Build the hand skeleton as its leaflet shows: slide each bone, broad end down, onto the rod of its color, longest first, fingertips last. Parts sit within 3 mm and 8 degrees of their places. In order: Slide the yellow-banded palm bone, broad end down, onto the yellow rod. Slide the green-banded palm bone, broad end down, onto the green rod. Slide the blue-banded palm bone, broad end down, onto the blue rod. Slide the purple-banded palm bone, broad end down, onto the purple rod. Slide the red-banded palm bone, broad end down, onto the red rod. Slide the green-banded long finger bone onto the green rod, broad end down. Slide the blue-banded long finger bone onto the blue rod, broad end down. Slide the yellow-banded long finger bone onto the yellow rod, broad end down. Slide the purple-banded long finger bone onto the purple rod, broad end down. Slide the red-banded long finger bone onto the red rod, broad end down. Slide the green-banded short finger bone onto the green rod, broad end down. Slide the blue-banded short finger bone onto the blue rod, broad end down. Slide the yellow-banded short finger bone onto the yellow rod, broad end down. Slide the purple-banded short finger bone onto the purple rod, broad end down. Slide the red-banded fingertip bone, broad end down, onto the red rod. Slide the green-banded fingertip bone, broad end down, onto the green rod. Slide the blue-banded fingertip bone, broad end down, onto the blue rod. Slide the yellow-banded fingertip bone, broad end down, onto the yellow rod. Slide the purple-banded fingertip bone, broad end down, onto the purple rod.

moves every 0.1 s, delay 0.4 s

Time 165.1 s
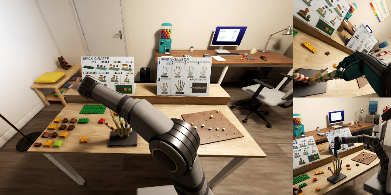C538 R463600354500600498555502584004t512530605i520547605m505548606e514557284

Ri500502500m500502500
Rt500498500i500503500m500502500
Rt500498500i500503500m500503500
Rt500495499i500506500m500506499
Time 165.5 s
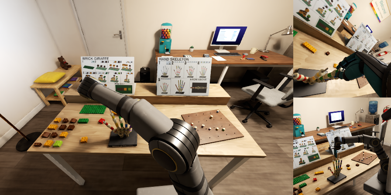C538 R466601356500600498555502583006t513529605i520547605m505548606e516558285

Rt500494499i500507500m500507499
Ri500505500
Rt500498500m500502500
R501498500t500498500i500502500m500502500
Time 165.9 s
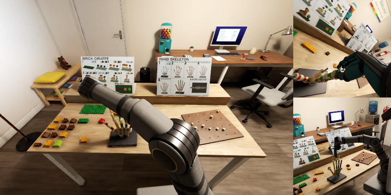C538 R466601356500600498555502583010t512527605i520550605m505551606e516558285

R501489500
R503478500
R510463501500501501500
R520457502
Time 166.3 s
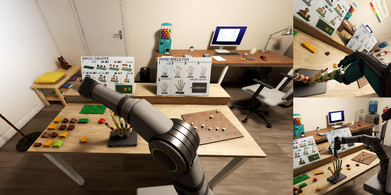C538 R466601356500600498555502583021t512522604i520556605m505556605e516558285

R538470504501502501500
R554492505502503501500
R564514506502504501500
R566525506502504501500
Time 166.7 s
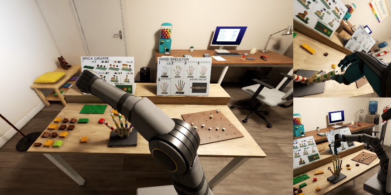C538 R466590355499600498555502583024t512521604i520557605m506558605e514556284

R564531506501504501500
R564533506501504501500
R563534505501504502500
R563534505502504502500
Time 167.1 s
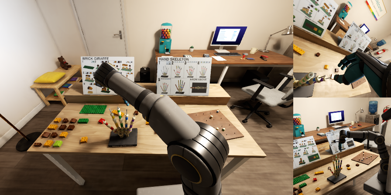C538 R485590358498600500558501581024t512521604i520557605m506558605e524553279

R562534505502504502500
R562534506502505501500
R562534506502505501500
R563534506502505501500
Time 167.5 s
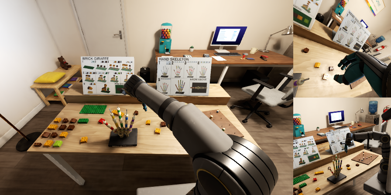C538 R509603359496600502562501578024t512521604i520557605m506558605e535550268

R563534506502504502500
R563534506502504502500
R562534506502504502500
R562534505502504501500
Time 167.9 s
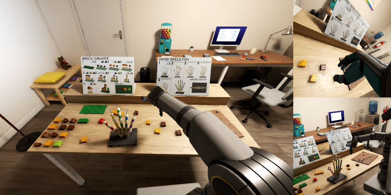C538 R527614361495600504566500575024t512521604i520557605m506558605e538550265

R562534505502504501500
R562534506502504501500
R561535506502504501500
R559535506502504501500
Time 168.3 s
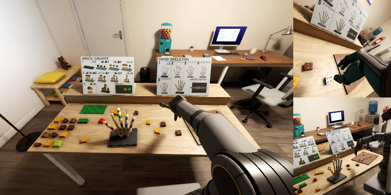C538 R551627363492599507570501571024t512521604i520557605m506558605e539550266

R551533506
R542529506501503501500
R528523506
R516517504
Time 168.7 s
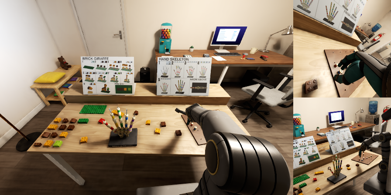C538 R569637364491599509573500569024t512521604i520557605m506558605e539551273

R507510503
hold
hold
hold
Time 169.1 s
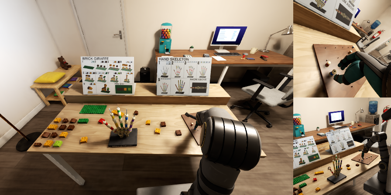C538 R583648366490599510575501566024t512521604i520557605m506558605e542554286

hold
hold
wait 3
R499500500
hold
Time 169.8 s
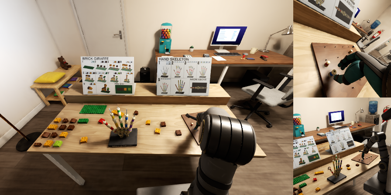C538 R584649366491599510575500566024t512521604i520557605m506558605e542555287

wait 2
R498506501
R496512503
R495517504
R496516504
R498511502
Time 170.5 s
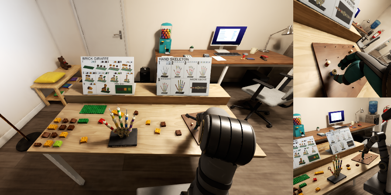C538 R583649366491599510575500566024t512521604i520557605m506558605e542555287

hold
hold
Rt500503500i500497500m500497500
Rt500505500i500495500m500495500
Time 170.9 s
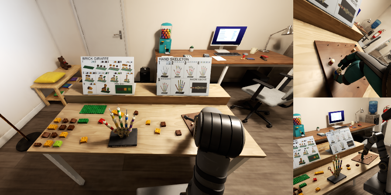C538 R582654367491599510575500566024t512521604i520557605m506558605e540556291

Rt500505500i500495500m500495500
Rt500504500i500495500m500494500
Rt500504500i500495500m500494500
Rt500504500i500495500m500494500
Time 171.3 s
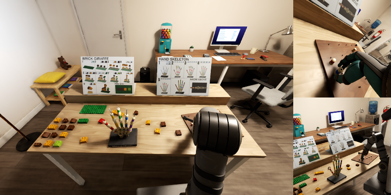C538 R582655367491599510575500566021t512522604i520556605m505557605e540557292

Rt500504500i500494500m500494500
Rt500504500i499494500m500494500
Rt500501499i499498499m500499499
Rt501506498i499498498m500498498
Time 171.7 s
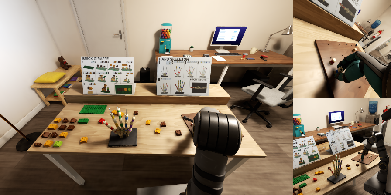C538 R582655367491599510575500566010t513527604i520550606m506550606e540557292

Rt501507498
Ri499498499m500497499
Ri499497500
hold
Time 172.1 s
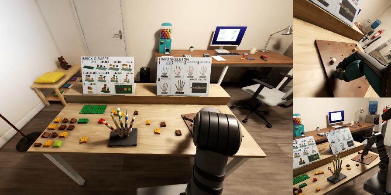C538 R582655367491599510575500566006t512528605i520547605m506546605e540557292

hold
hold
R500494501
R499486501
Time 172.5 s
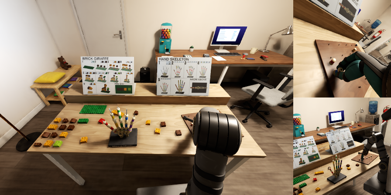C538 R582655367491599510575500566005t513530604i520548606m506547606e540557292

R493475500
R484467500500499500500
R467463500500498501500
R454463500500497501500
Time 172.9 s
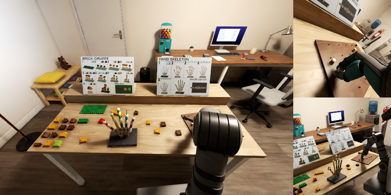C538 R582653367491599510575500566005t513529604i520547606m506546606e540556291

R444465499500496501500
R441467497500496501500
R441468496500496501500
R441468495500495501500
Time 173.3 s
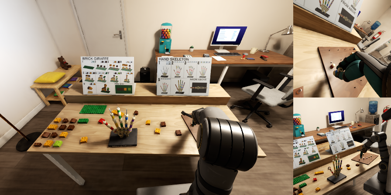C538 R575643367490599510574500567005t513529604i520547606m506546606e539553284

R441468494500495501500
R440468494500495502500
R440468493500495502500
R441468492500495502500
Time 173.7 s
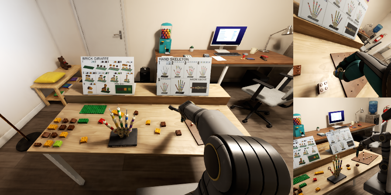C538 R555632367489599510571501571005t513529604i520547606m506546606e538551272

R441468492500495502500
R441468492500496502500
R441468491500496501500
R441468491500495501500
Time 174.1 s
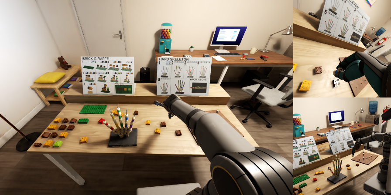C538 R534621365487599510566501575005t513529604i520547606m506546606e539550266

R441469490500495501500
R442469491500495502500
R442470491500496502500
R444470491500496502500
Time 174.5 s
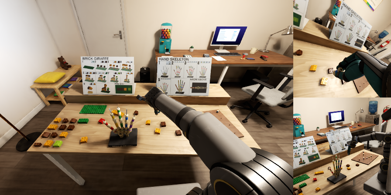C538 R511608361485598510562501578005t513529604i520547606m506546606e538550264

R450475492500497501500t499505498m499497498
R458480493500498501500
R470487495
R480492497500499501500
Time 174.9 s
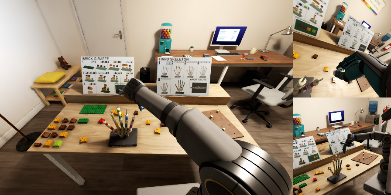C538 R491598358483598509558502582005t513529604i520547606m506546606e534550268

R491497499
R497499500
hold
hold
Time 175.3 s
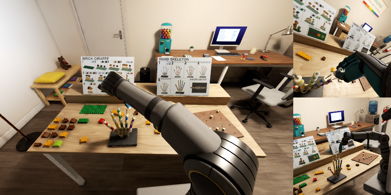C538 R480592356482598509557503582005t512529604i520547606m505546605e530551272

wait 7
R502502501502500502500
R502506501503500503500
R502508501503500503500
R500509501
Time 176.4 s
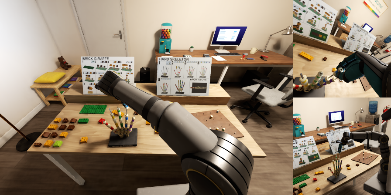C538 R478592356482598509556503583005t512529604i520547606m505546605e529551273

R499512501
R499517501
R498522501t501505499i500496498m500498499
R498524501
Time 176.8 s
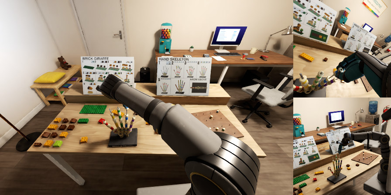C538 R478594356479597512556502583005t512529604i520547606m505546605e530551271

R498520501
R499514500
R500507500
hold
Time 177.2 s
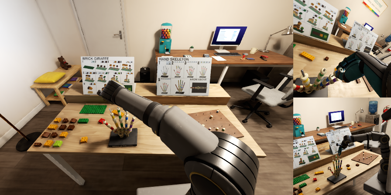C538 R477600357479597512556502583004t512529604i520546605m505546605e530551272

hold
R501500501
hold
Rt501504499i499499500m500498500
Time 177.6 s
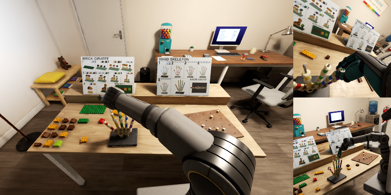C538 R477605356479597512556502583004t512529604i521546605m505546605e530551272

Rt500501500m500499500
Rt500499500i500501500m500501500
Rt500499500
Rt500498500i500502500m500502500
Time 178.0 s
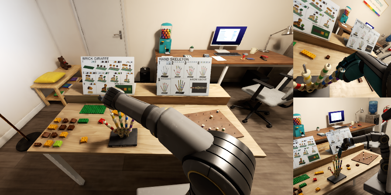C538 R477605356479597512556502583004t512529604i521546605m505546605e530551272

Rt500498500i500503500m500503500
Rt500494500i500507500m500508500
Rt501495500i500507500m500508500
Rt501497500i500506500
hold
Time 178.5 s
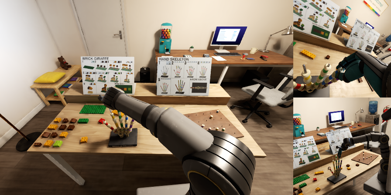C538 R477605357479597512556502583008t511527605i521548605m505548606e530551272

R501498501t501499500i500502500
R502490501i500502500m500502500
R505479501
R514464502500501500500t500499500
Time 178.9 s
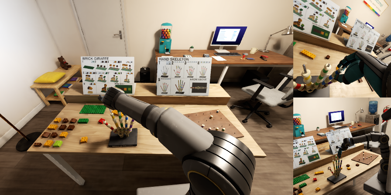C538 R477605357479597512556502583020t512522605i521555605m505555605e530551272

R526457505500502500500
R543466510500503500500
R557484514499504499500
R566503516499504499500
